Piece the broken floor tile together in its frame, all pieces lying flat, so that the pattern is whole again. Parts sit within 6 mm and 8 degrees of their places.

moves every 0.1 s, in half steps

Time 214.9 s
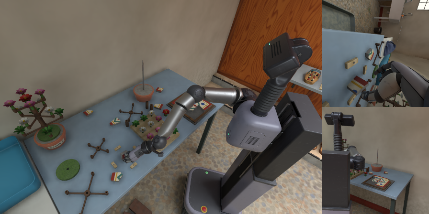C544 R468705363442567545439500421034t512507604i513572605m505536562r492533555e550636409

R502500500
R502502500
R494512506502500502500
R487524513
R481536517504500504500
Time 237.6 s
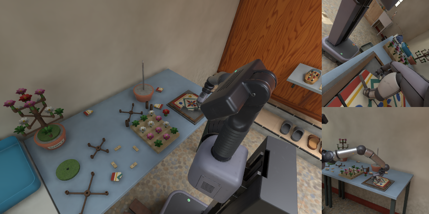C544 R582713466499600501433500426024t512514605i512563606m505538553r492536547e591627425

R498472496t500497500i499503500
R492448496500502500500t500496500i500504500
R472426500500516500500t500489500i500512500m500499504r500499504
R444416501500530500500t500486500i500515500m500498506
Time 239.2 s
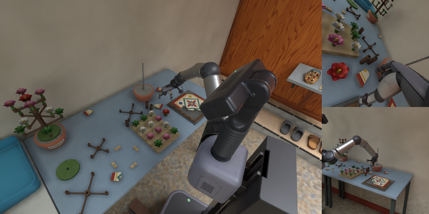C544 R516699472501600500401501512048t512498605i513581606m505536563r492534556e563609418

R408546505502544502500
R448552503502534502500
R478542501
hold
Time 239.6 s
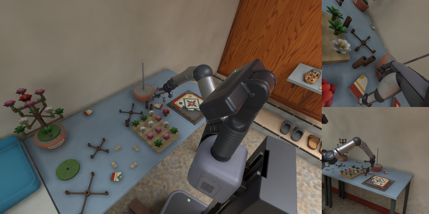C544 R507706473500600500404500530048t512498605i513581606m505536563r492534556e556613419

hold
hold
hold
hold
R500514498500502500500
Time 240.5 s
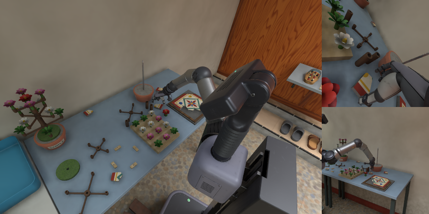C544 R506713473500600500405500531048t512498605i513581606m505536563r492534556e556618421

R502536498
R500522498
hold
hold
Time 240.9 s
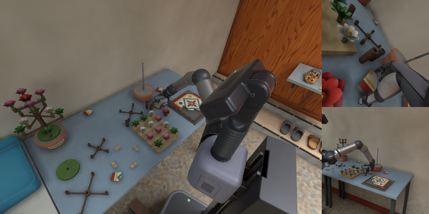C544 R507718473500600500405500531048t512498605i513581606m505536563r492534556e556622423

hold
hold
Rt500508500i500493500
Rt500512500i500489500
R500498498500502500500t500511500i500490500
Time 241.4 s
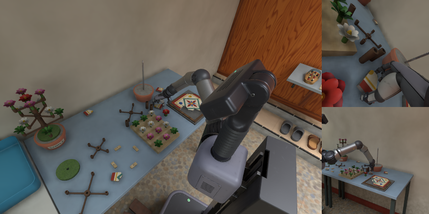C544 R506718473500600500405500531037t512505605i513573606m505536563r492534556e556622423

Rt500502500i500491499
Rt500502500i500498500m500500499
R500494498t501509500i501493500m500500498r500500498
R500476498t501516499i501490500m500500497
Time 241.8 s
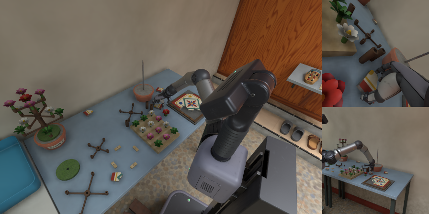C544 R506718473500600500405500532036t513505605i513572606m505536561r492534555e556622423

R502452498i501488500m500500497r500500497
R508416504t501516499i501485499m500500497
R525390513500504500500t501514499m500500497r500500498
R560394531500512500500t500514499r500500498
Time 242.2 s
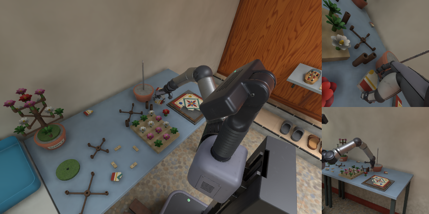C544 R508706474500600500405500533035t513507605i513572606m505536557r492534552e557615420

R599416545500518500500m500500497r500500498e539452480
R635450543500522500500
R654474528500524500500m500500498r500500498
R662488501500524500500
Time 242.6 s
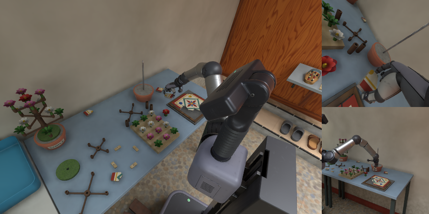C544 R528698480500600500410500544035t512507605i513572606m505536555r492534549e565608417

R663496477500524500500t501515499m500501498r500500498e597466479
R660500455500524498500e578460468
R655500437500524498500e550456459
R650502424500524498500r500501499e524454457
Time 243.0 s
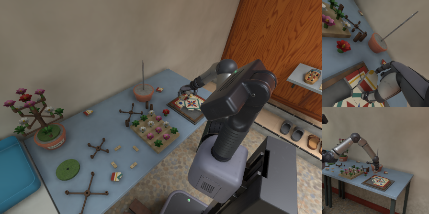C544 R553698474500600500416500555036t512507605i513572606m505537553r492534548e579602413

R644504416500524500500e500460462
R630522417500522500500e489478479
R610540424500522500500e482500501
R575556446500516498500r499501499e479520521
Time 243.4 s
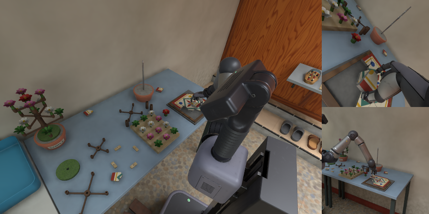C544 R573702461499600500424499564036t512507605i513572606m505537553r492535547e579597408

R542558468500512498500e478532533
R517544485e478530531
R506526494e477522523
R500512498e477514513
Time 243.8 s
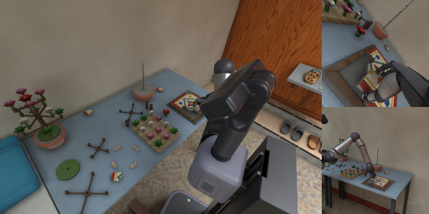C544 R577709458500600500426500567036t512507605i513572606m505537553r491536546e576601413

Re478510509
hold
hold
hold
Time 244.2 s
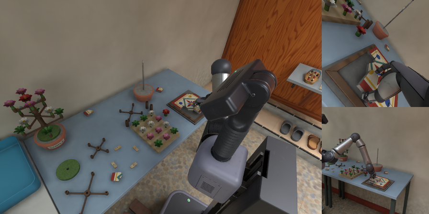C544 R577709458500600500426500567036t512507605i513572606m505537553r491536546e573602414

hold
R500500494502500506500e504508506
R500504492503500512500e509512510
R501506490505500518500e513518513
R502506494505500518500e515520515
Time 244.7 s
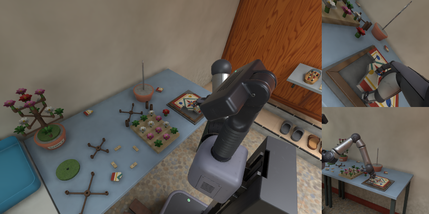C544 R576710458495600501426496567036t512507605i513572606m505537553r491536546e574604415

R502508496505500516500
R502510498503500510500
R502512500
R502510502t502515499i500485499
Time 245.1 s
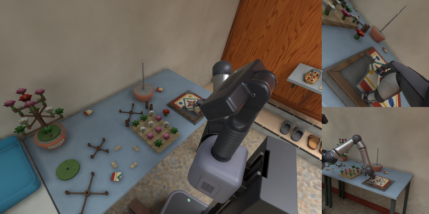C544 R577711458488599503427489567036t512507605i513572606m505537553r491536546e576606417

R502510502
R500508500
R500506500
hold
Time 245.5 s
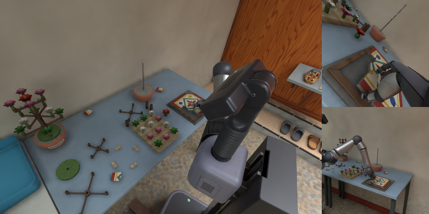C544 R577713458488599503427489567036t513507605i512572606m505537553r491536546e577608417

hold
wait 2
R498500498t500507500i501492500
R500500498t499500500i500499500
R500498498500498500500t500499500i500502500
